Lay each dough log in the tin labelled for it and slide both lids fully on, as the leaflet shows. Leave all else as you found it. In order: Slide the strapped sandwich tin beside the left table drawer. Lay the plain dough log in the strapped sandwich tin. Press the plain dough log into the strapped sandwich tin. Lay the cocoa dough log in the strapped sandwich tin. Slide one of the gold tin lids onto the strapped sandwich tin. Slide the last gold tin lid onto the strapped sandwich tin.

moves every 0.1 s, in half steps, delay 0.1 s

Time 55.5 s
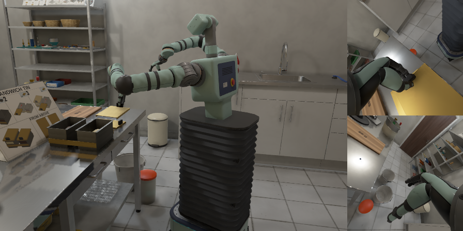C517 R468575724500600500417500556081t513490603i518589604m503590605e549517751 L422605635489593466482464409009t513472604i518451605m504450605e445561561

hold
hold
L501496504498502498500
L497496506497502496500
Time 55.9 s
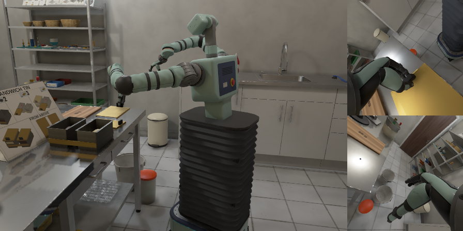C517 R468575724500600500417500556081t513490603i518589604m503590605e550517751 L422605635489593466481464409009t513472604i518451605m504450605e445561561

L497496506497500496500
L497498504
L497498496498500498500
L498500486
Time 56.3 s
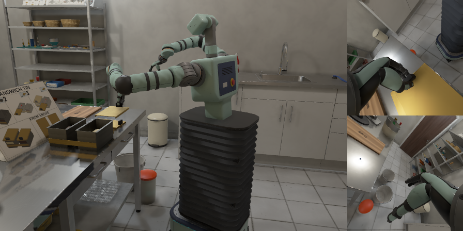C517 R468575724500600500417500556081t513490603i518589604m503590605e549517751 L421605636491593464480463409009t513472604i518451605m504450605e444562563

L500502482
L500504484
L500506486
L498506486500500500500e505514493
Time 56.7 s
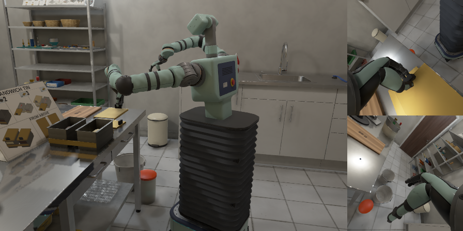C517 R468575724500600500417500556081t513490603i518589604m503590605e550517751 L420607632492593464480463409009t513472604i518451605m504450605e445562561

L500506488502500500500e507514491
L500504488502500500500
L500500484
L500498482
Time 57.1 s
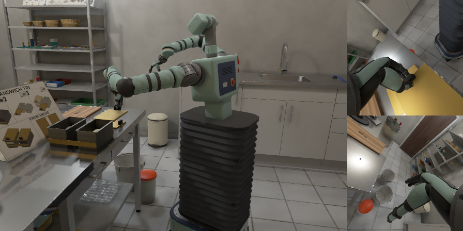C517 R468575724500600500417500556081t513490603i518589604m503590605e550516751 L420609630492594466480465409009t513472604i518451605m504450605e447563558

L499498480
L497496476
L497494476t501487496i499506498
L499494478
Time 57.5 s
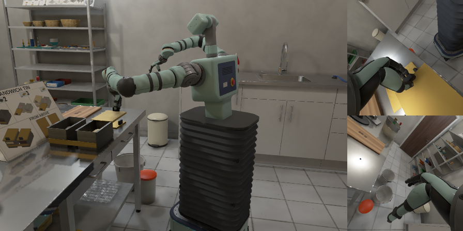C517 R468575724500600500417500556081t513490603i518589604m503590605e549517751 L418609625492594466480465409009t513472604i518451605m504450605e448562555

L500494486
L501496494
hold
hold
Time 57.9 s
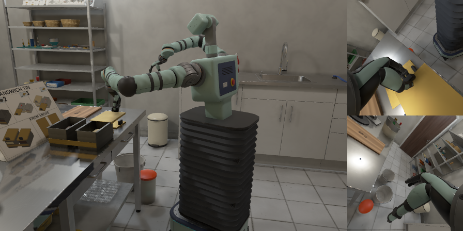C517 R468575724500600500417500556081t513490603i518589604m503590605e549517751 L418609622492594466480465409009t513472604i518451605m504450605e449561553

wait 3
L502496502
hold
hold
L500494486
L498494470502500500500
L494494454
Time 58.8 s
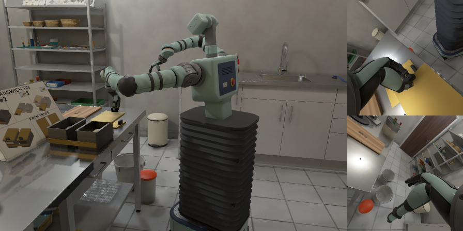C517 R468575724500600500417500556081t513490603i518589604m503590605e549517751 L417609620492594466480465409009t513472604i518451605m504450605e450561552

L490496443
L489494435500500500500
L488496429
L488496427
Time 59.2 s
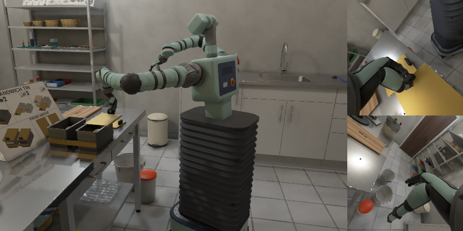C517 R468575724500600500417500556081t513490603i518589604m503590605e550517751 L415608607492594467479466408009t513472604i518451605m504450605e454556544

L486496429
L490496439
L493496450
L495496462
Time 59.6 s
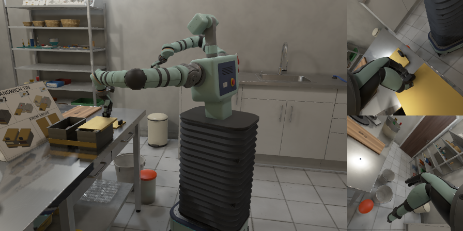C517 R468575724500600500417500556081t513490603i518589604m503590605e549517751 L412608593492594467479466408009t513472604i518451605m504450605e460550538

L497496474
L497496478
L499496480
hold
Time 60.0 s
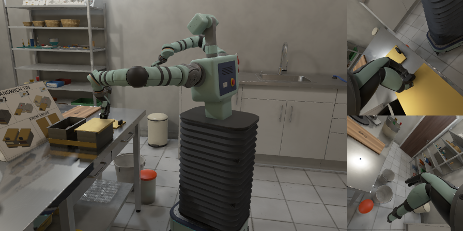C517 R468575724500600500417500556081t513490603i518589604m503590605e549517751 L410608587492594467479466408009t513472604i518451605m504450605e462547536

L503496496t501491497i500505498m500504498
L503498496500500500500t501497499i500502499m500502499
Lt500501500i500501500m500501500
Lt500502500i500499500m500499500
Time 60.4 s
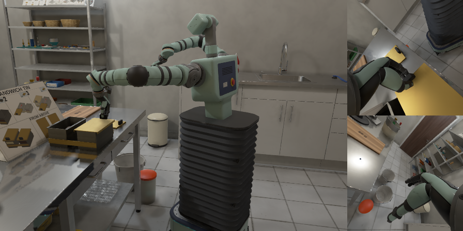C517 R468575724500600500417500556081t513490603i518589604m503590605e549517751 L410608586493594468479467408010t513472604i518449605m504449605e463547535

Lt500503500i500499500m500499500
Lt500503500i500499499m500498499
Lt500506500i500495499m500494499
Li500494500m500493500
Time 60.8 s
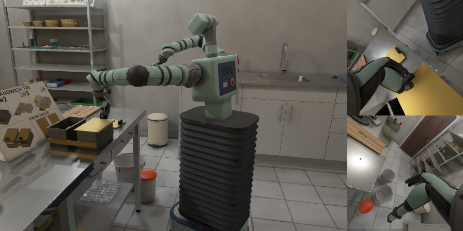C517 R468575724500600500417500556081t513490603i518589604m503590605e549517751 L410608586493594467479466408016t513475604i518447605m504446605e463547535

Li499494500m500495500
Li500498500m500499500
hold
hold
L502474502
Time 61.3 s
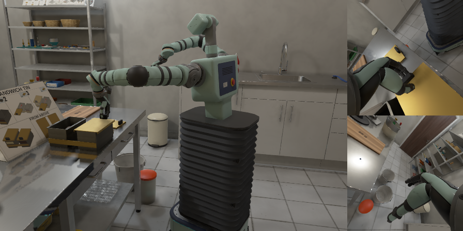C517 R468575724500600500417500556081t513490603i518589604m503590605e549517751 L410608585493594467479466408026t513479604i518441605m504441605e463547535

L502450502
L504442503500504500500
L507448509500510500500
L510468517498520500500
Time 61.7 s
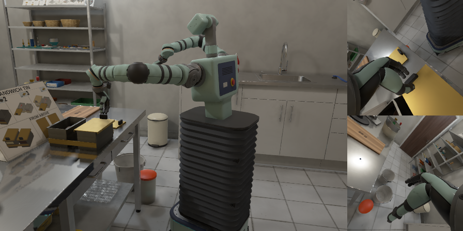C517 R468575724500600500417500556081t513490603i518589604m503590605e549517751 L410600586492594467478466408025t513479604i518441605m504441605e463543536

L511490525498530500500
L512506531498534500500
L514514532498536500500
L516516532498536500500
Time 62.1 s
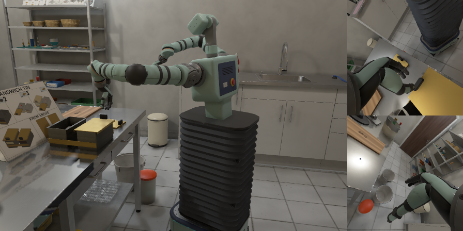C517 R468575724500600500417500556081t513490603i518589604m503590605e549517751 L412598591485594468460465415025t513479604i518441605m504441605e460546538

L516516532500536502500
L514516532500536502500
L514516532498536500500
L514516532498536500500
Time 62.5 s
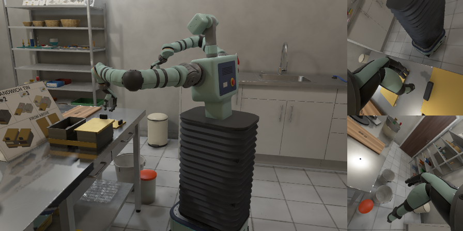C517 R468575724500600500417500556081t513490603i518589604m503590605e549517751 L414602598476593473439464430025t513479604i518441605m504441605e456553542

L512516533500536502500
L514516532500536502500
L514516530500536502500
L514516530498536502500
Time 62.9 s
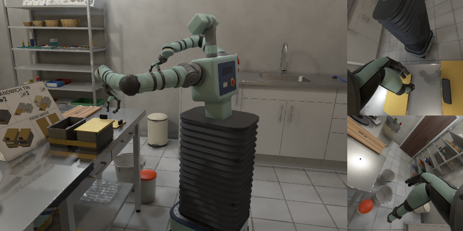C517 R468575724500600500417500556081t513490603i518589604m503590605e549517751 L416606606469593480422463450025t513479604i518441605m504441605e453559547

L514516532498538502500
L512516533500538502500
L512516531500536502500
L514516530500536502500
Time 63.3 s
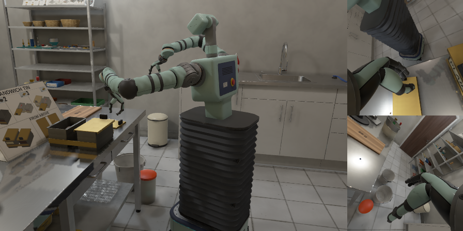C517 R468575724500600500417500556081t513490603i518589604m503590605e549517751 L418611613463592489411462474025t513479604i518441605m504441605e450564553

L514516530500536502500
L512516531500536502500
L512516533500536502500
L512514533500536502500e492530533
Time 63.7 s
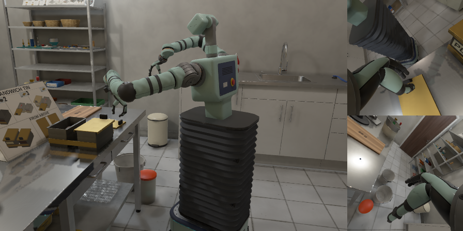C517 R468575724500600500417500556081t513490603i518589604m503590605e549517751 L420615620461592500408461499025t513479604i518441605m504441605e448569559

L512514529500534502500
L509512523500528502500
L508506515500520502500
L505502507
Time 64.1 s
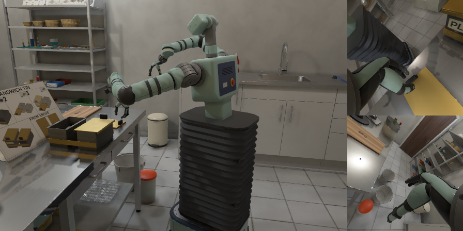C517 R468575724500600500417500556081t513490603i518589604m503590605e549517751 L422619627461592510411460522025t513479604i518441605m504441605e446574564

L503498504500504500500
hold
hold
hold
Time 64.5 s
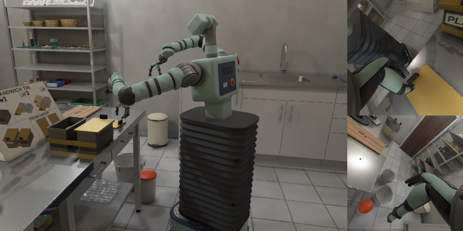C517 R468575724500600500417500556081t513490603i518589604m503590605e550517751 L423619628461592512412460527025t513479604i518441605m504441605e446575566

L504510499
L504524499
L502532502
L502534500
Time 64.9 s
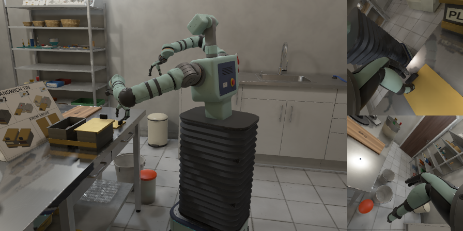C517 R468575724500600500417500556081t513490603i518589604m503590605e549517751 L423623628461592512412460527025t513479604i518441605m504441605e447577566

L502530500
L502526500
L504514499
L504502499
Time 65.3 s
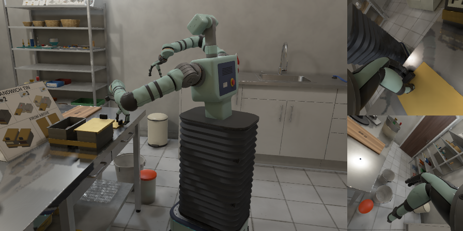C517 R468575724500600500417500556081t513490603i518589604m503590605e549517751 L423630628462592512412460527025t513479604i518441605m504441605e449582567

hold
Lt500498500i500501500m500502500
Lt500496500i500503500m500505500
hold
Lt500497500i500503500m500505500
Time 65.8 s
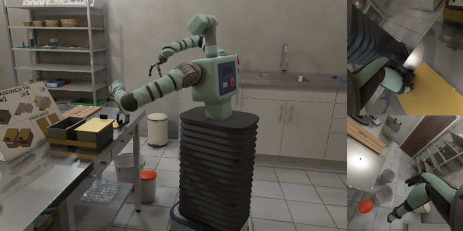C517 R468575724500600500417500556081t513490603i518589604m503590605e549517751 L423631628461592512412460527022t513478604i518442605m504443605e449583567

Lt500497500i500503500m500505500
Li500503500m499500500
Lt500497501i500503501m500499500
Li500503501m500498500
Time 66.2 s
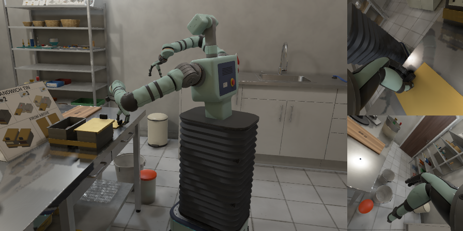C517 R468575724500600500417500556081t513490603i518589604m503590605e549517751 L423631628461592512412460527015t513474604i518446605m503447605e449583567

Lt500502500i500504500
Li500505500
Lt500493498i499504499m500502499
Lt501486497i499505498m500504499
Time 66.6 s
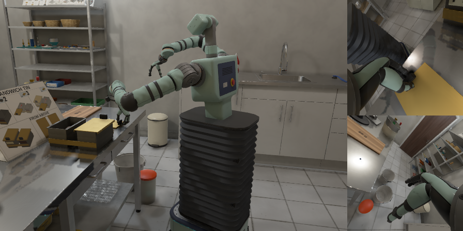C517 R468575724500600500417500556081t513490603i518589604m503590605e549517751 L423631628461592512412460527015t513475605i518450606m503446605e449583567

Lt501482495i499507497m500505499
Li500509497m500504499
Lt501487495i500510496
hold
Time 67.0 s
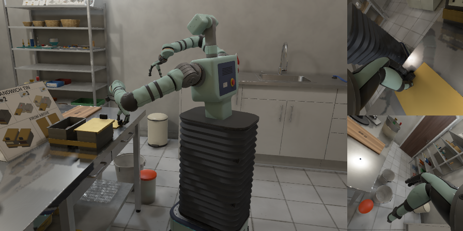C517 R468575724500600500417500556081t513490603i518589604m503590605e549517751 L423630628462592511412460527010t513471604i518449606m503448605e449583567

hold
hold
L502480500
L502460500
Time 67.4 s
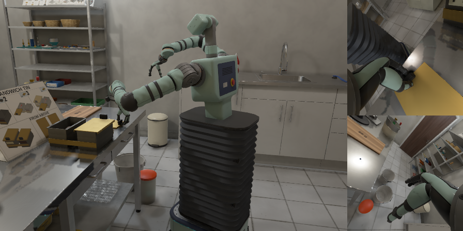C517 R468575724500600500417500556081t513490603i518589604m503590605e549517751 L423630628462592511412460527010t513471604i518449605m503448605e449583567

L500442502500496502500
L496430503500490502500e484460504
L489430506500484500500
L483440510500478500500
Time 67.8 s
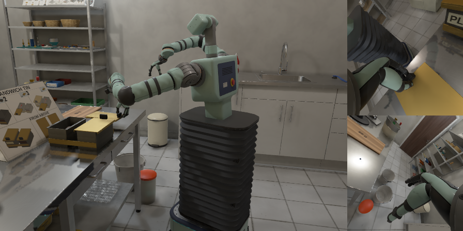C517 R468575724500600500417500556081t513490603i518589604m503590605e550517751 L422618629461591510411459522010t513471604i518449605m503448605e446575566

L479452511500472500500
L477462511500468502500
L476470513500466502500
L474476514500466502500
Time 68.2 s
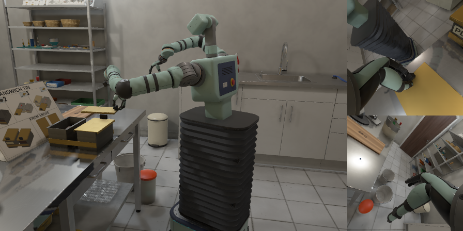C517 R468575724500600500417500556081t513490603i518589604m503590605e549517751 L416609631460592500409460502010t513471604i518449605m503448605e443567569

L474480514500466502500
L474480514502466502500
L476480513502466502500t502487496i499509497m500504498
L476480513500464502500
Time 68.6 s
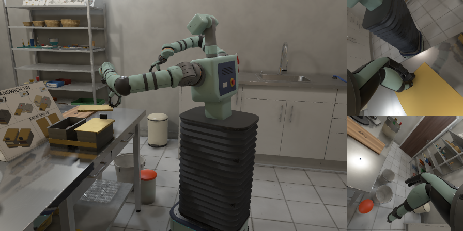C517 R468575724500600500417500556081t513490603i518589604m503590605e550517751 L410605634461592490411460478010t513471604i518449605m503448605e441565573

L474482514500464500500
L474482514500466500500
L474480514500466502500
L474480514501466504500
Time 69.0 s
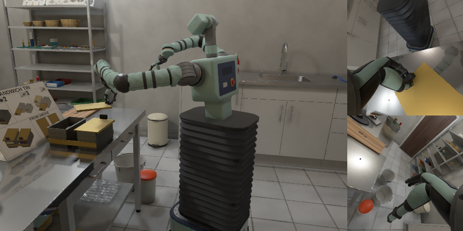C517 R468575724500600500417500556081t513490603i518589604m503590605e550517751 L404602636466592480420461455010t513471604i518449605m503449605e440562578

L473480512498466502500
L473480512498464502500
L474480514500466502500
L476480513500466502500
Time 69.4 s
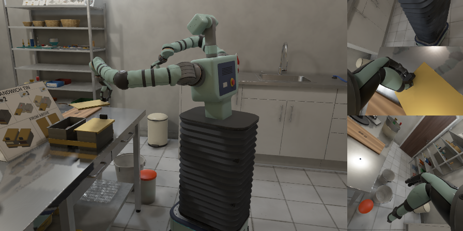C517 R468575724500600500417500556081t513490603i518589604m503590605e550517751 L397599639472592471435460435010t513471604i518449605m503449605e439559583

L473480512500466502500
L474480514500466502500
L474484514500466502500
L473488512500466502500
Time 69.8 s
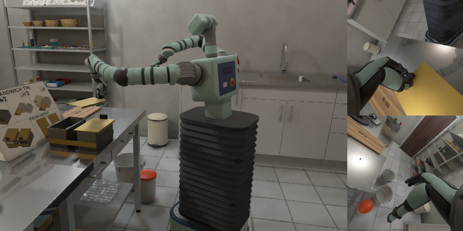C517 R468575724500600500417500556081t513490603i518589604m503590605e550517751 L391595641481592465455460420010t513471604i518449605m503449605e438556589

L475498511498468502500
L479508511498470502500
L483520508500476502500
L489532506500482502500
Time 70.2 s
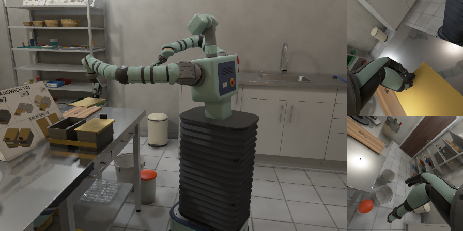C517 R468575724500600500417500556081t513490603i518589604m503590605e550517751 L385597644490592461475460412010t513471604i518449605m503449605e438555596

L496536501
L500530500498496502500
L502516500
L504504499
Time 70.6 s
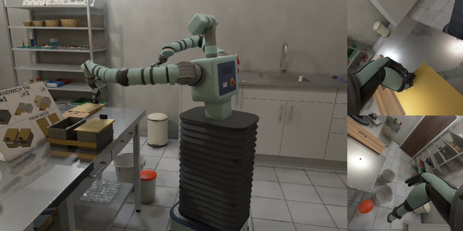C517 R468575724500600500417500556081t513490603i518589604m503590605e550517751 L383604644492591460481459411010t513471604i518449605m503449605e438558598

Lt501488496m501505498
hold
hold
L504496499
L504498497
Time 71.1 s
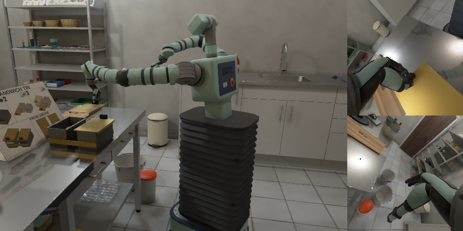C517 R468575724500600500417500556081t513490603i518589604m503590605e550517751 L383605644492591460481459411010t513471604i518449605m504449605e438559598

L504504487502502500500
L503508475
L501508476
L502506482500500500500
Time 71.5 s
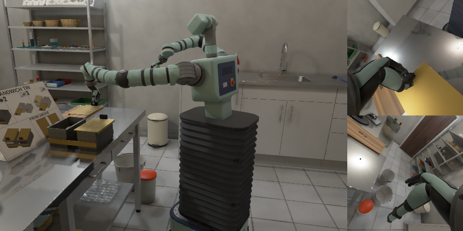C517 R468575724500600500417500556081t513490603i518589604m503590605e550517751 L383607641492592461480460410010t513471604i518449605m504449605e438560596

L502504486
L500504488502500500500
L500504488
L502502486502500500500
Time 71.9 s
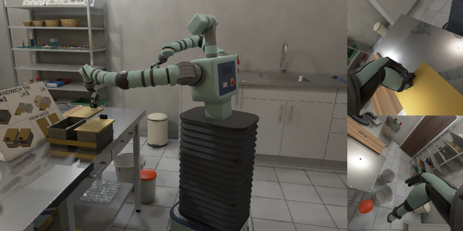C517 R468575724500600500417500556081t513490603i518589604m503590605e550517751 L382609638492592463480462410010t513471604i518449605m504449605e439561593

L502500484
L500498482
L499496478
L499494476
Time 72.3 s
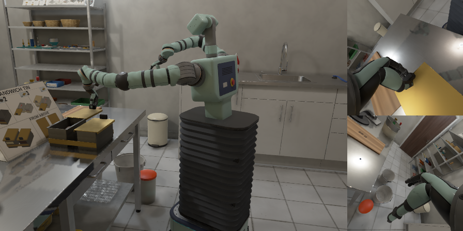C517 R468575724500600500417500556081t513490603i518589604m503590605e550517751 L382610635492593463480462410009t513471604i518449605m504449604e439562591

L499494476
L499494478
L500494486
L503494494
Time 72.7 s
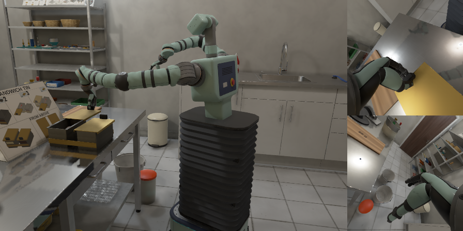C517 R468575724500600500417500556081t513490603i518589604m503590605e550517751 L381610630492593463480462410009t513471604i518449605m504449604e439562587

L504496497498500500500
L504496499
hold
hold
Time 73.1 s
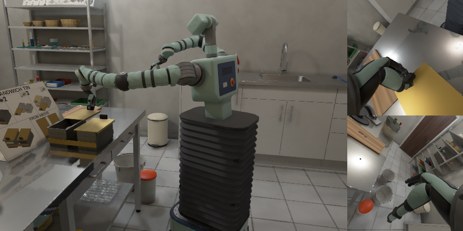C517 R468575724500600500417500556081t513490603i518589604m503590605e550517751 L380610629492592463480462410009t513471604i518449605m504449604e439562587

L502494486
L498494470502500500500
L494494454
L490494443502500500500
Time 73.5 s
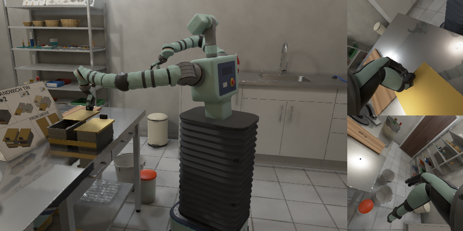C517 R468575724500600500417500556081t513490603i518589604m503590605e550517751 L380609625492593464480463409009t513471604i518449605m504449604e439562585

L489494435
L488494429
L488496429
L491496431
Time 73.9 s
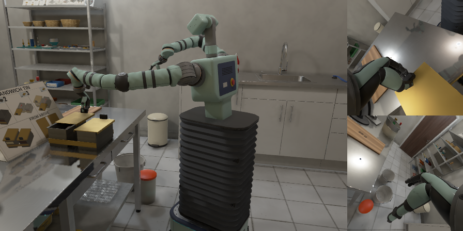C517 R468575724500600500417500556081t513490603i518589604m503590605e550517751 L376609610493593465480464409009t513471604i518449605m504449604e440561579

L492496439
L493496450
L497496464
L499496474
